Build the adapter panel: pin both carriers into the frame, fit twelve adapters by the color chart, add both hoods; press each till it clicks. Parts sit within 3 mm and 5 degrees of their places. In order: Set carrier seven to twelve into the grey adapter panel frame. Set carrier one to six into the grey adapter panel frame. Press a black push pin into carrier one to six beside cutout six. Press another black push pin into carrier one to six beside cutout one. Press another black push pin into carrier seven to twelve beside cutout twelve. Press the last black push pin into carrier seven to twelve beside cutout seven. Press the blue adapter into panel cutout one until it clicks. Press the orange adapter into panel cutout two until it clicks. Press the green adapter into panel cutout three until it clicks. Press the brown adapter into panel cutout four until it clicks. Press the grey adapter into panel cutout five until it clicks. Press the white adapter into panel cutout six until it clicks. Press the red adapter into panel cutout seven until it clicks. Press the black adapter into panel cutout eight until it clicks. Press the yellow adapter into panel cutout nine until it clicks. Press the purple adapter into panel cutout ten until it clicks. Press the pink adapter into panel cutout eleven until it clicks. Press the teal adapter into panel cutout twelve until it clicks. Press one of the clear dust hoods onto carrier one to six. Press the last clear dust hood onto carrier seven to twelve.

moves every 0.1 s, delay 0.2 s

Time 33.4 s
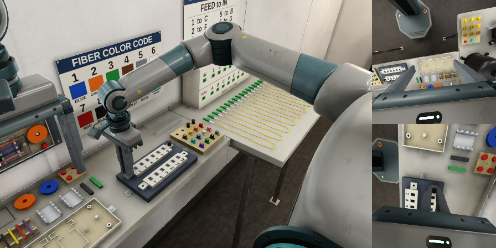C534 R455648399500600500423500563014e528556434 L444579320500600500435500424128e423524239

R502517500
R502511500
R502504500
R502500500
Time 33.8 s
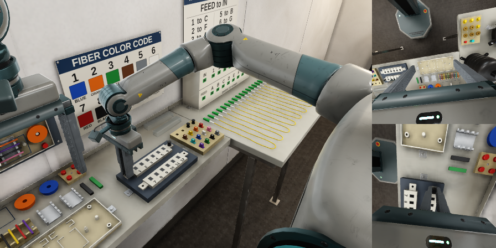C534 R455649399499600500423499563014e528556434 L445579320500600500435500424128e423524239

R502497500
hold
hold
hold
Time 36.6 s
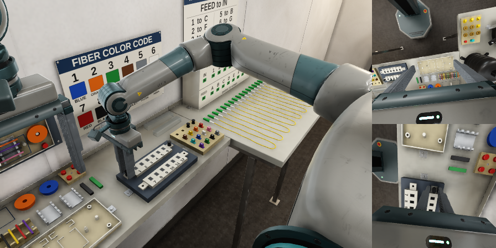C534 R455647399500600500423500563027e529555434 L444579320500600500435500424128e423524239

R536490549
R541496555
R542498557e547499527
R542499557e547498524
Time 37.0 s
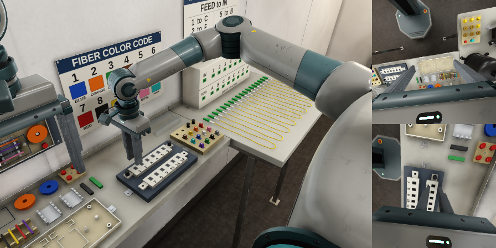C534 R462641409500600500423500563027e538552441 L444579320500600500435500424128e423524239

R542499557
R542500557
R542500558
R542500559
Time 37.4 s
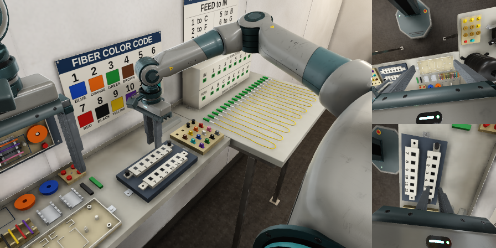C534 R476640429500600500423500563027e556551451 L444579320500600500435500424128e423524239

R542499558
R542499557e542504510
R542499557e538501507
R537503550e530503505
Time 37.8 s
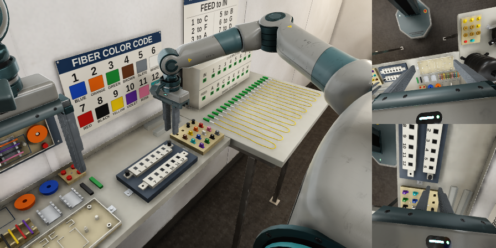C534 R491641451500600499423500563027e576553457 L444579320500600500435500424128e423524239

R526511536
R515513520
R507511509
hold
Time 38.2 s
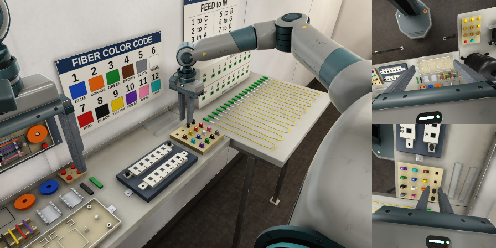C534 R502642467500600499423500563027e585554459 L444579320500600500435500424128e423524239

hold
hold
hold
hold
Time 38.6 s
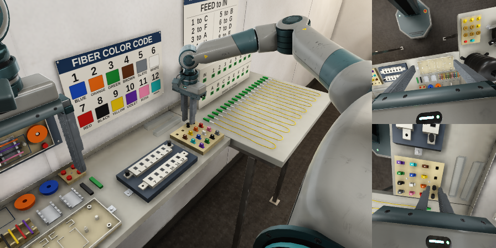C534 R504645469500600500423500563027e586555459 L444579320500600500435500424128e423524239

hold
R499499498
hold
hold
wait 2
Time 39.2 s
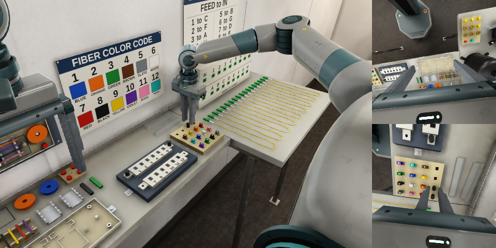C534 R503645469500600500423500563027e585555459 L444579320500600500435500424128e423524239

R501506499
R501512499
R501516499
R501513499
R501508499
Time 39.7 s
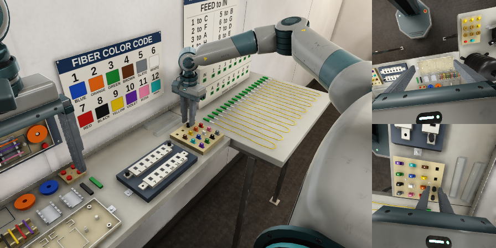C534 R503647469500600500423500563027e585556459 L444579320500600500435500424128e423524239

hold
hold
R501499499500500500473
hold
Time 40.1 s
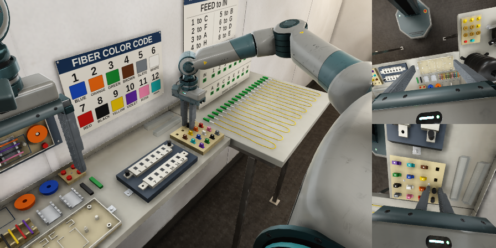C534 R503650469500600500423500563027e585558459 L444579320500600500435500424128e423524239

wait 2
R501498500
R501490500
R500480497
R499472485
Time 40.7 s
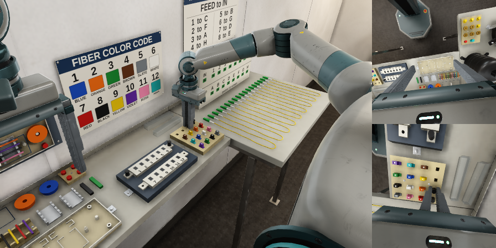C534 R503650469500600500423500563014e585558459 L444579320500600500435500424128e423524239

R498471470
R497479454
R496489443500500500500
R495496437e487493498
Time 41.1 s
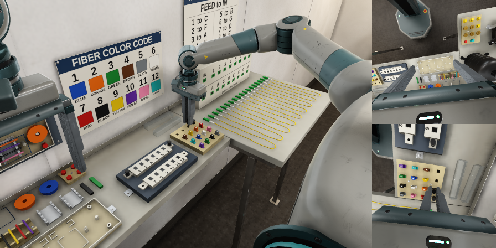C534 R503643465500600500423500563014e586554459 L444579320500600500435500424128e423524239

R495498435e482494497
R495499435e478493496
R496501437
R497504450
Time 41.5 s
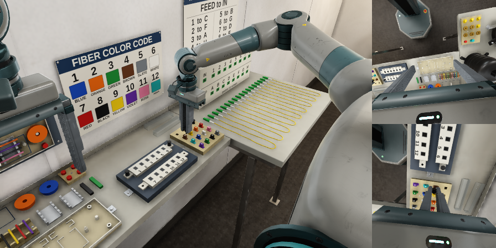C534 R501640445500600501423499563014e583551458 L444579320500600500435500424128e423524239

R498508465
R500508482
hold
hold
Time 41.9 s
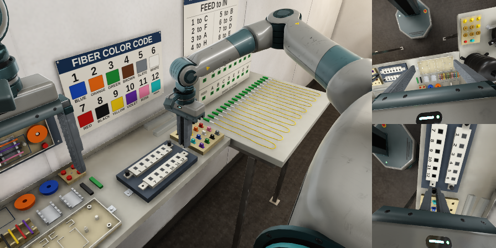C534 R500642427500600500423500563014e576551457 L444579320500600500435500424128e423524239

hold
hold
hold
hold
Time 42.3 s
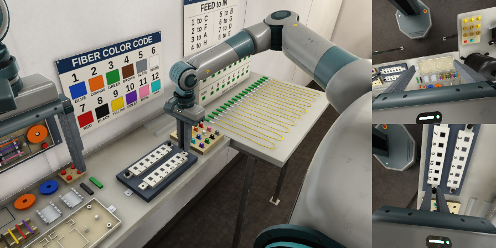C534 R500643425500600500423500563014e575551457 L444579320500600500435500424128e423524239

hold
R501499500
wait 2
R501502500
R501506500
R501512499
R501516499
R501520499
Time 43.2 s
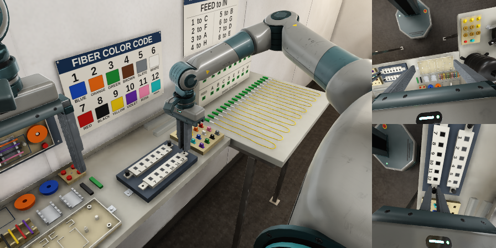C534 R500644425500600500423500563014e575552457 L444579320500600500435500424128e423524239

R501521499
R501517499
R501518500
R501512500
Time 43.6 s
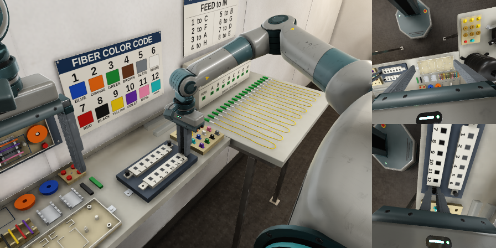C534 R500648425500600500423500563014e574555457 L444579320500600500435500424128e423524239

R501504500e500499500
R502499500
R501496500
hold
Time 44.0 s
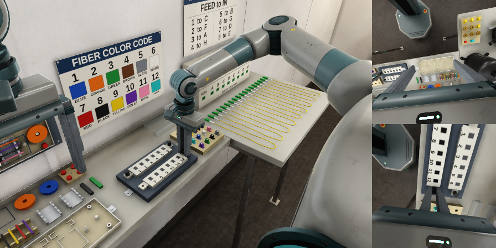C534 R500649425500600500423500563014e574555457 L444579320500600500435500424128e423524239

R501495500
hold
hold
R501499499
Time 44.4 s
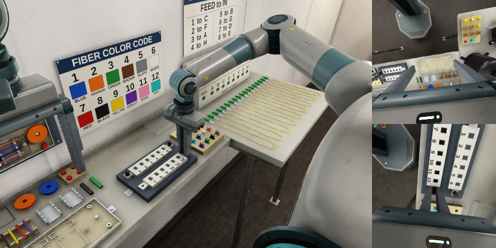C534 R500649425500600500423500563014e574554457 L444579320500600500435500424128e423524239

hold
hold
hold
hold
hold
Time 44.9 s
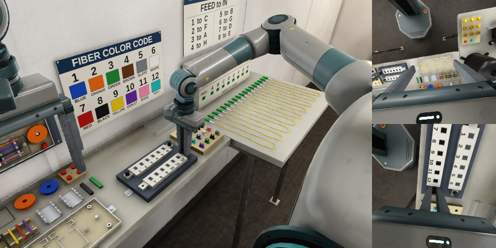C534 R500649425500600500423500563014e574554457 L444579320500600500435500424128e423524239

hold
hold
R501499500500500500513
hold
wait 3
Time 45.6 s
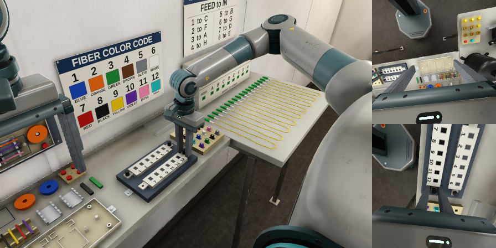C534 R500649425500600500423500563027e574554457 L444579320500600500435500424128e423524239

R501493499
R501482499
R503475509
R506476523
R509484540
R511492551
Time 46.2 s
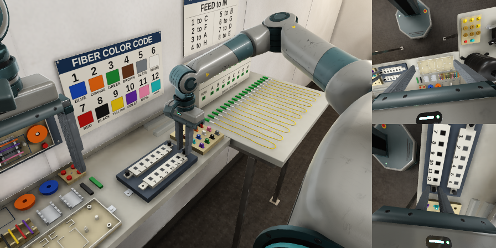C534 R500644425500600500423500563027e575552457 L444579320500600500435500424128e423524239

R512498558e521501503
R512499560e520504503
R512499560e515503502
R512499560
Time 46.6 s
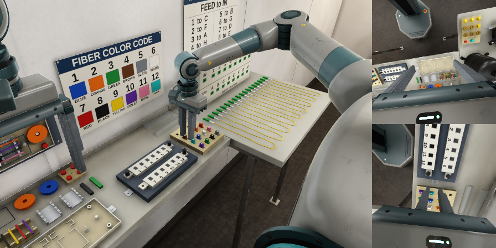C534 R503641444500600499423500563027e585551459 L444579320500600500435500424128e423524239

R512500559
R512500558
R510504547
R507511531
